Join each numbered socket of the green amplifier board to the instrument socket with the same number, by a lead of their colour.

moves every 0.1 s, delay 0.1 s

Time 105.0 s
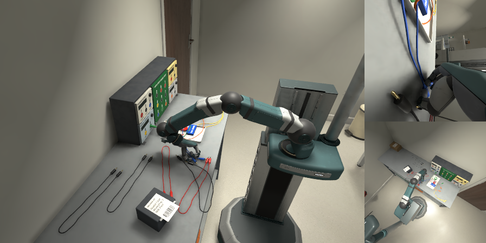C536 R515715461528581449587500548002t518535605i519559607m507544570e552625460

Ri501490496m500500497
Rt501509496m500500497
hold
Rm500500497
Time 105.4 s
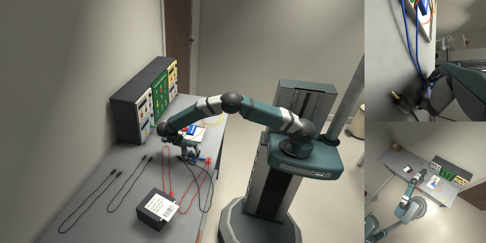C536 R515715461528581449587500548002t518534605i518559607m507544566e552625460

R500501500
R500494500
R500484501m500501498
R500471501t501508497i502491496
R501465501t500505498i501494497
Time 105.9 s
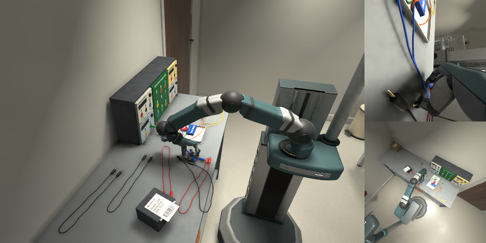C536 R515712461529581449587500549002t518534606i518558608m507544564e553623460

R500470500i501495498
R500478500t500504498
R500488500
hold
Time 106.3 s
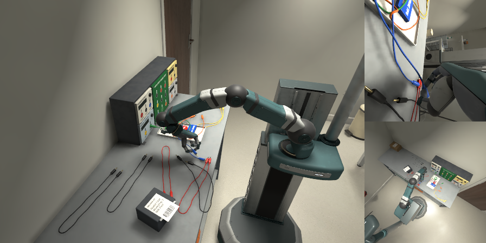C536 R515699461528581449587500549002t518534606i518558608m507545562e556616459

hold
hold
R498499503496497502500
R496498506491494505500
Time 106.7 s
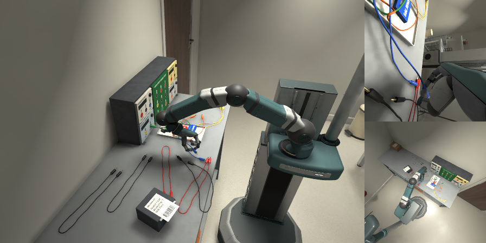C536 R515698462529581448587501549003t518534606i518558608m507545562e556616459

R494496511487490509500
R492494514483486512500
R490492516481482514500
R489492517480480515500
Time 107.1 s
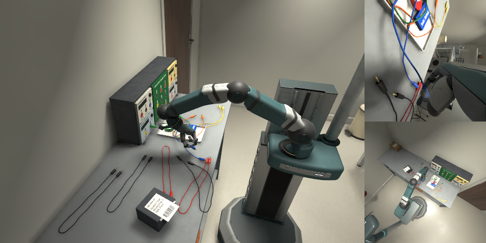C536 R512696466528572436575525561003t518534606i518558608m507545562e558614462

R488492517481478516500
R488492517482476516500
R488491516483475516500
R488491516485474516500
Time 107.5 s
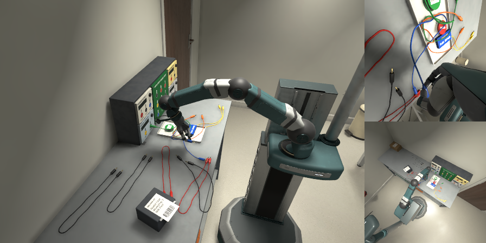C536 R507692474536560428542558570003t518534606i518558608m507545562e560612467

R488491515487473515500
R488491515488473515500t501505498i501495497
R488491514489472514500t501506497i501494496
R488491514491471514500t501505498i501495497
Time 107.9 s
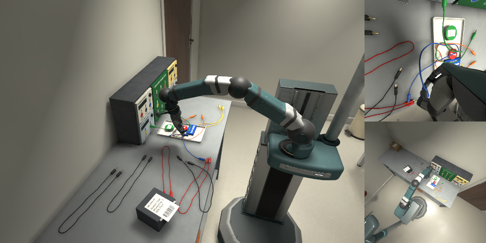C536 R502688480551556435498576564003t518534606i518558608m507545562e561612470

R489491514492470514500t500506498i501494497
R489491513493470513500t500507497i501493496
R489490512494469513500t500508497i501492496
R489490512496469512500t501509496i502491495
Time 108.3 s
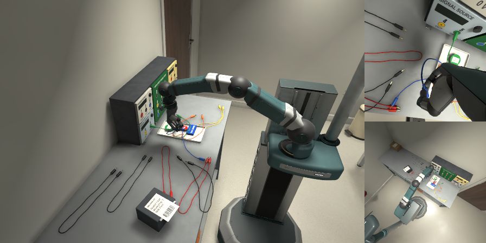C536 R497684487565561455456578544002t518534606i518558608m507545562e561613472

R490490512497469512500t501510495i502490494
R490490512498468512500
R491490512499468511500
R491491512500468510500
